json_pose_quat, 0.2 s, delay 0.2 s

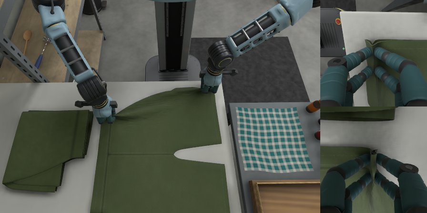R 538 -327 24, 0 0 -100, -100 1 0, 2, tips 18 -10 131, 19 8 132, -19 7 132, -19 -10 132. L 420 84 25, 0 1 -100, 100 -1 0, 0, tips 18 7 132, 19 -9 132, -19 -8 132, -19 9 132. Base. Camera 845 -123 790, -41 0 -91, 2 100 0
{"right": {"position": [0.538, -0.327, 0.024], "rotation": [0.000, 0.704, -0.710, 0.000], "gripper": 0.002, "thumb": [0.018, -0.010, 0.131], "index": [0.019, 0.008, 0.132], "middle": [-0.019, 0.007, 0.132], "ring": [-0.019, -0.010, 0.132]}, "left": {"position": [0.420, 0.084, 0.025], "rotation": [0.001, -0.709, -0.705, -0.004], "gripper": 0.000, "thumb": [0.018, 0.007, 0.132], "index": [0.019, -0.009, 0.132], "middle": [-0.019, -0.008, 0.132], "ring": [-0.019, 0.009, 0.132]}, "base": [0.000, 0.000, 0.000]}

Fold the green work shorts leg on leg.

{"right": {"position": [0.538, -0.327, 0.042], "rotation": [0.001, 0.704, -0.710, 0.001], "gripper": 0.000, "thumb": [0.018, 0.019, 0.112], "index": [0.019, -0.034, 0.096], "middle": [-0.019, -0.033, 0.097], "ring": [-0.019, 0.032, 0.098]}, "left": {"position": [0.420, 0.084, 0.042], "rotation": [0.002, -0.710, -0.705, -0.004], "thumb": [0.019, -0.024, 0.111], "index": [0.019, 0.034, 0.097], "middle": [-0.019, 0.034, 0.097], "ring": [-0.019, -0.033, 0.098]}}
